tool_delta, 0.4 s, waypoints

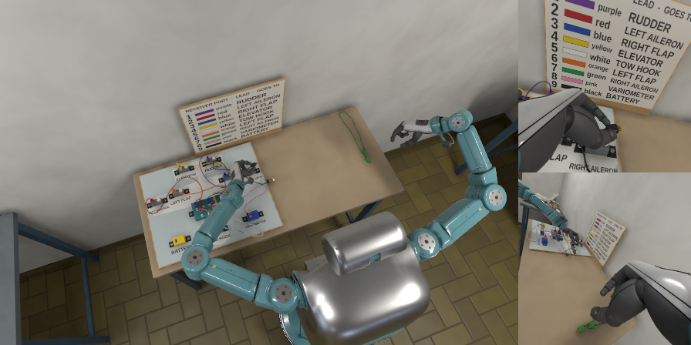R 525 1114 658, -28 95 -14, -85 -18 50, 15, tips 15 26 124, 15 68 126, 7 44 74. L -58 1268 634, 63 57 52, 63 0 -78, 3, tips 16 -34 124, 15 -61 125, 6 -44 65. Base. Camera 1356, -2 90 43, 100 2 0

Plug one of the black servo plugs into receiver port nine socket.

R500500500500500500501t500499501i500500500m500500500 L484500511501501499497t500494498i501507498m500500500
